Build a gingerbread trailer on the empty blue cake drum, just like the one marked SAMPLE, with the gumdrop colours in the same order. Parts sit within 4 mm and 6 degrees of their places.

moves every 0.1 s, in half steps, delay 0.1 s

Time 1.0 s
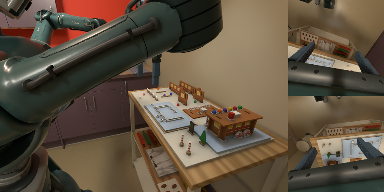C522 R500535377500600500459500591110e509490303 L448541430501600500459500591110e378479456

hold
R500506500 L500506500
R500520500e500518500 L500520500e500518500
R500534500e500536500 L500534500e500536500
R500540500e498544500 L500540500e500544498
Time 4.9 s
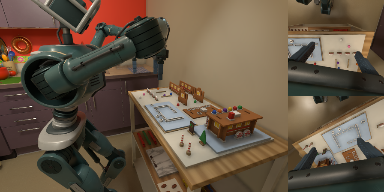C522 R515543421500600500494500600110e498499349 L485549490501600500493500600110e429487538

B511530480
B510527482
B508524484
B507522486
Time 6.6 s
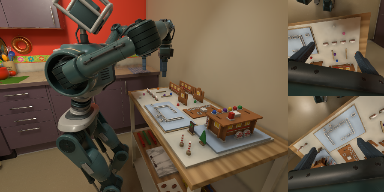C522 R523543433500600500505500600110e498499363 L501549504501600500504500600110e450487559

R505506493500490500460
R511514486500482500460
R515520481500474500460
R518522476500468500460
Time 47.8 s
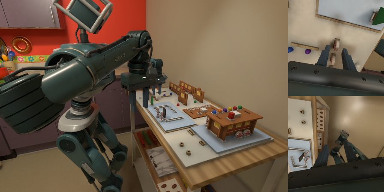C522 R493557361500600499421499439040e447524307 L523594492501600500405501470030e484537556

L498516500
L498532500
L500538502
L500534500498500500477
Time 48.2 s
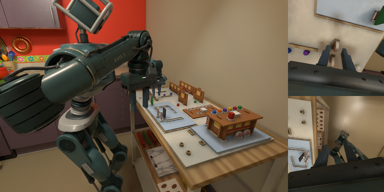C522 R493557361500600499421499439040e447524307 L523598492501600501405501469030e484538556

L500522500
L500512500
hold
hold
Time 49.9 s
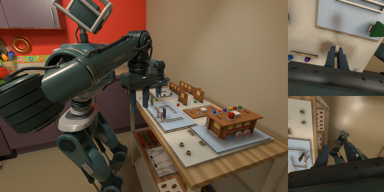C522 R493557361500600499421499439040e447524307 L527596483501600500405501469008e490537549

L539488407
L539490407
L539490407
L539492409
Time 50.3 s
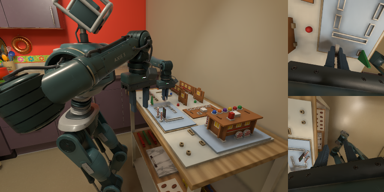C522 R493557361500600499421499439040e447523307 L535593464501600500405500469008e503538532

L539496411
L533504422
L526514438
L515522464
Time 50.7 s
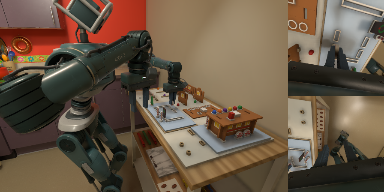C522 R493557361500600499421499439040e447523307 L543592445500600500405500469008e509538513

L507524486
L502514500
hold
L500500500
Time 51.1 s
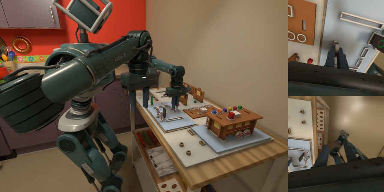C522 R493557361500600499421499439040e447523307 L545596441501600500405501469008e510540508

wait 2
L500502500
L500504500
L500508500
L500508500
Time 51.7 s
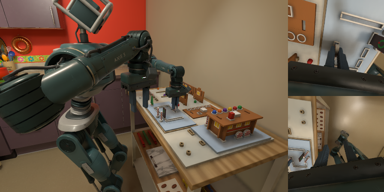C522 R493557361500600499421499439040e447523307 L545597441501600500405501469008e510540508

L500508500
L500508500
L500508500
L500508500
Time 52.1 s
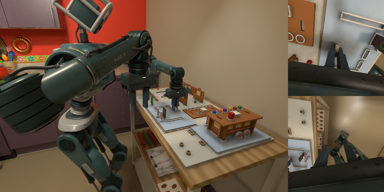C522 R493557361500600499421499439040e447523307 L545598441501600500405501469008e510541508

hold
hold
hold
L500500500500500500509
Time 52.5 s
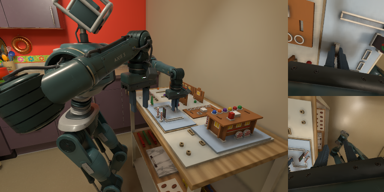C522 R493557361500600499421499439040e447523307 L545599441501600500405501469008e510541508

hold
hold
hold
L500494500
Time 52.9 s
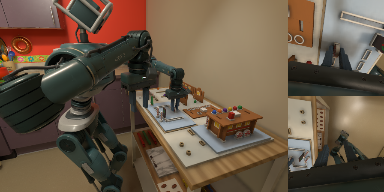C522 R493557361500600499421499439040e447523307 L545599441501600500405501469017e510541508

L500482500
L498466502
L499452504
L494450520
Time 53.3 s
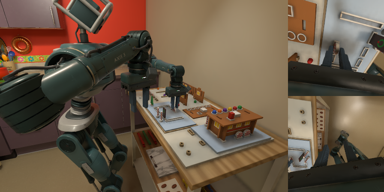C522 R493557361500600499421499439040e447523307 L544595441501600500405501469017e510539508

L482464544
L473480569500500500513
L466490586
L463496593500500502500
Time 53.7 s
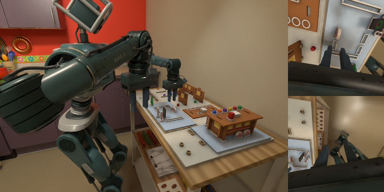C522 R493557361500600500421499439040e447523307 L540588451502600499405501469027e509536517

L462500595
L462502595
L462502595
L462504595
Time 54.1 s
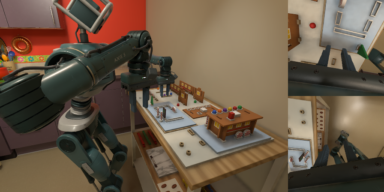C522 R493557361500600500421499439040e447523307 L532588471501600499405501470030e500536537

L462504595
L462504595e429488575
L462506595
L465512589
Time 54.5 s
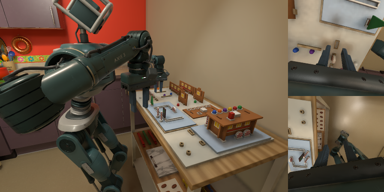C522 R493557361500600500421499439040e447524307 L524588491501600499405501470030e486535554

L469518578
L478524553
L491526526
L497522507
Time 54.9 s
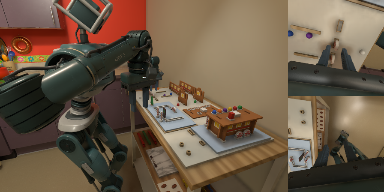C522 R493557361500600500421499439040e447524307 L518592505501600500405501470030e472534564

hold
L500502500502500500500
hold
hold
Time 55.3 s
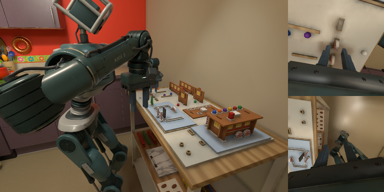C522 R493557361500600499421499439040e447524307 L518595506501600500405501470030e471535564

L502514500
L502530500
L500538500
L500532500500500500477
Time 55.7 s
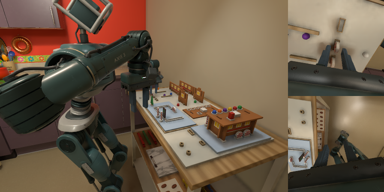C522 R493557361500600499421499439040e447524307 L519599506501600501405501470030e472536564

L498520500
L500510500
hold
hold
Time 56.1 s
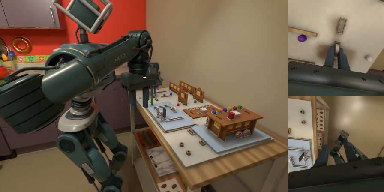C522 R493557361500600499421499439040e447524307 L519602506501600501405501470009e472538564

hold
hold
L500500500500500500497
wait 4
L500488500
L500472498
L502448487
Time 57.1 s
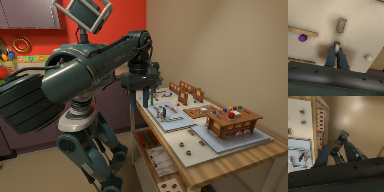C522 R493557361500600499421499439040e447524307 L519601506501600501405501470008e472538564

L500430471
L503430444
L505442422e561484459
L505462403e575488444
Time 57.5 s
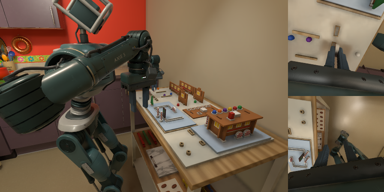C522 R493557361500600499421499439040e447524307 L519588497501600500405501470008e476535561

L504476397e578490431
L503488393
L505488393
L505490393
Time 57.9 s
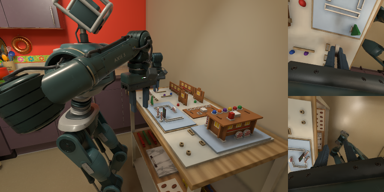C522 R493557361500600499421499439040e447524307 L520583476501600501405501470008e492533548

L505492393
L505494393
L505500393
L504514395
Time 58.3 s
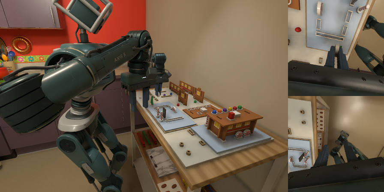C522 R493557361500600499421499439040e447523307 L521581453500600501405501469008e505533528

L503530404
L504552428
L503566455
L502560479
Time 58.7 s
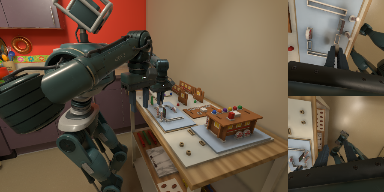C522 R493557361500600499421499439040e447523307 L522589435500600501405501469008e510535510

L501540494
L500520500
hold
hold
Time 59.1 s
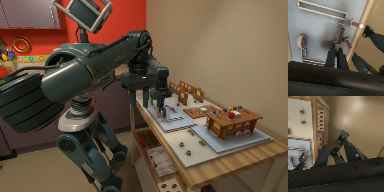C522 R493557361500600499421499439040e447523307 L522596433501600501405501470008e510540507

hold
L500500500
L500504500
L502506502
L502508502
L500508500
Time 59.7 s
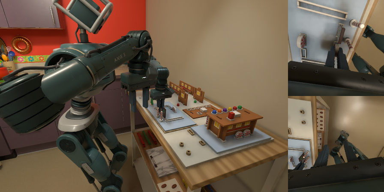C522 R493557361500600499421499439040e447524307 L522597434501600500405501470008e510541507

L498510500
L500510500
L500508500
L500506500
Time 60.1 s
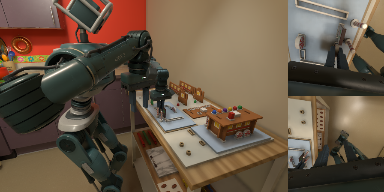C522 R493557361500600499421499439040e447524307 L522599434501600501405501470008e510542508

hold
hold
L500502500500500500509
hold
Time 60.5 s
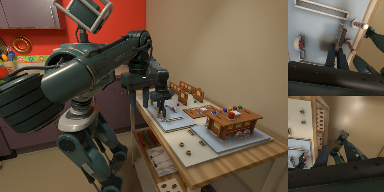C522 R493557361500600499421499439040e447523307 L522599434501600500405501470008e510542508

hold
hold
L500496500
L500486500
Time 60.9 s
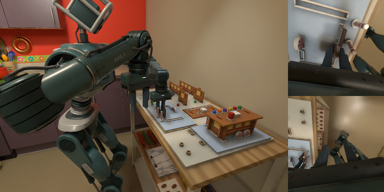C522 R493557361500600499421499439040e447524307 L522600434501600500405501470017e510542508

L500470500
L501444504
L498422511
L496416533
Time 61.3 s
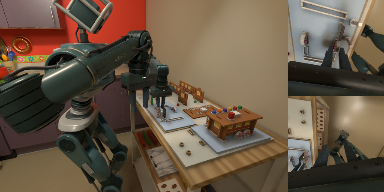C522 R493557361500600499421499439040e447524307 L523591434501600500405501469017e510539508

L494426560500500500513
L493452587
L492480602
L491502608
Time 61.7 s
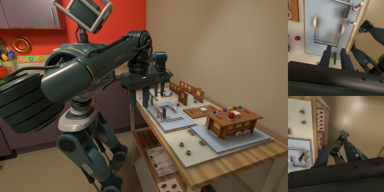C522 R493557361500600500421499439040e447524307 L521578448501600500405501470030e508532519

L489514608
L489518608e442502599
L491518608
L491518608
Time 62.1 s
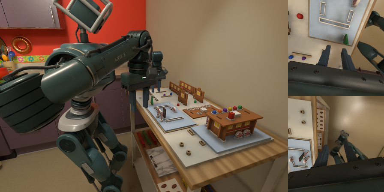C522 R493557361500600500421499439040e447523307 L519580471501600500405501470030e498533540

L491518608
L491518608
L489518608
L488520606
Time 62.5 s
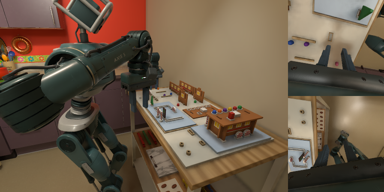C522 R493557361500600500421499439040e447523307 L517584494501600500405501470030e482533558

L490522604
L492528595
L494532581
L496534550
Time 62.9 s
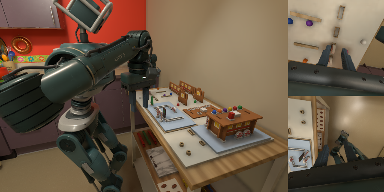C522 R493557361500600500421499439040e447523307 L514590515501600500405501470030e464533568

L498530523
L499518504
L500506500
hold
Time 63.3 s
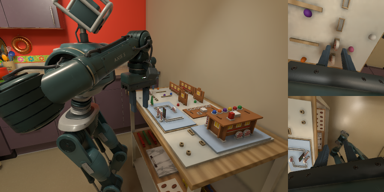C522 R493557361500600500421499439040e447523307 L514595519501600500405501470030e458533570

hold
L500514500
L500530500
L500536500
L500532500500500500477
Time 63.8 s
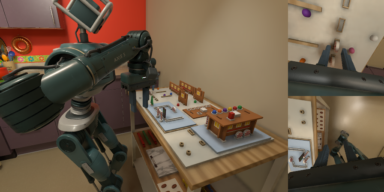C522 R493557361500600499421499439040e447523307 L514598519501600500405501470030e459534570

L500522498
L500510500
hold
L500502500
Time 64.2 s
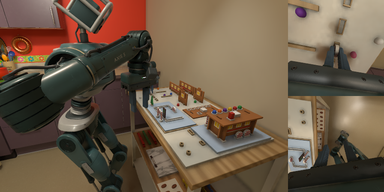C522 R493557361500600499421499439040e447523307 L514602519501600500405501470008e459535570

hold
L500500500500500500497
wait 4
L500488500
L503476495
L511468471
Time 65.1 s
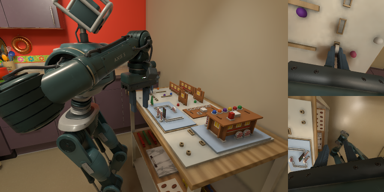C522 R493557361500600499421499439040e447523307 L514601519501600500405501470008e459535570

L522470445e549498482
L531476420e575500467
L539482407
L539488400
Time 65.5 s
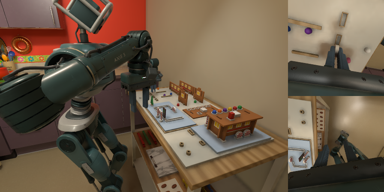C522 R493557361500600499421499439040e447523307 L519595507501600500405501470008e469535566

L539490400
L539490398
L541490398
L541492398
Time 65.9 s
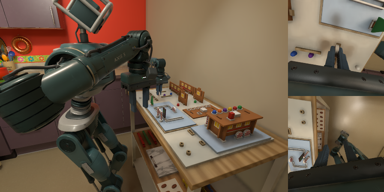C522 R493557361500600499421499439040e447523307 L528593485500600500405501470008e487537552

L539492400
L539494400
L539496400e551494406
L535504409
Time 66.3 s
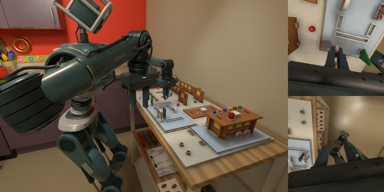C522 R493557361500600499421499439040e447523307 L536592464500600500405501469008e501538534

L530512427
L518522458
L507526482
L502518498
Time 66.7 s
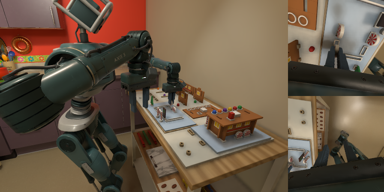C522 R493557361500600499421499439040e447523307 L541594451500600501405501469008e508539519

hold
hold
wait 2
L500502500
L500504500
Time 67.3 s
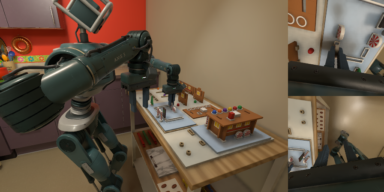C522 R493557361500600499421499439040e447523307 L542596451501600500405501470008e508540519

L500508500
L500508500
L500508498
L500508500
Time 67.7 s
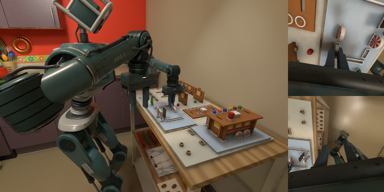C522 R493557361500600499421499439040e447523307 L542598451501600500405501470008e508540519

L500508500
L500508500
hold
hold
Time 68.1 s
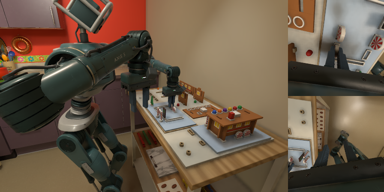C522 R493557361500600499421499439040e447523307 L541599451501600500405501470008e508541518

hold
L500500500500500500509
hold
hold
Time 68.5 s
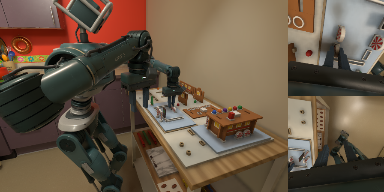C522 R493557361500600499421499439040e447523307 L541599451501600500405501470016e508541518

hold
L500492500
L500480500
L498462502
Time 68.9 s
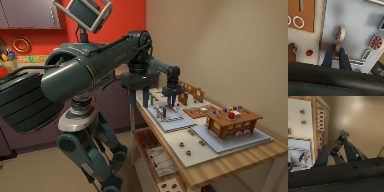C522 R493557361500600499421499439040e447523307 L541598451501600500405501470017e508541518

L498444502
L493442518
L482458544
L472478575500500500513
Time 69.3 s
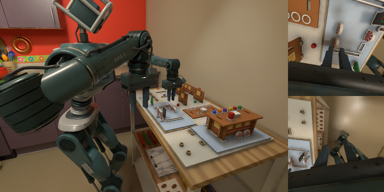C522 R493557361500600500421499439040e447523307 L540588454501600500405501470017e508536520

L465492593
L461500602
L461504603
L461504603
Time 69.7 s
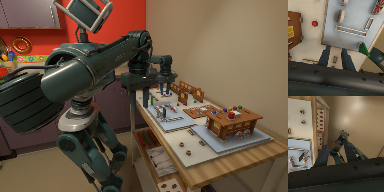C522 R493557361500600500421499439040e447523307 L533586473502600500405501470030e500535538

L459504604
L459504604
L461506603
L461506603
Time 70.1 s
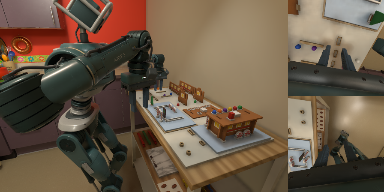C522 R493557361500600500421499439040e447523307 L524587495502600500405501470030e484535556

L459504602
L459504602
L461508603
L464514597
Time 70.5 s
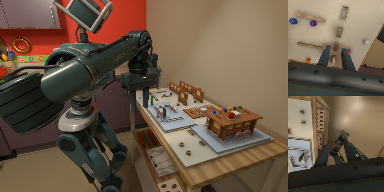C522 R493557361500600500421499439040e447523307 L516588517501600500405501470030e464533568

L466518586
L474524564
L489528535
L498524511
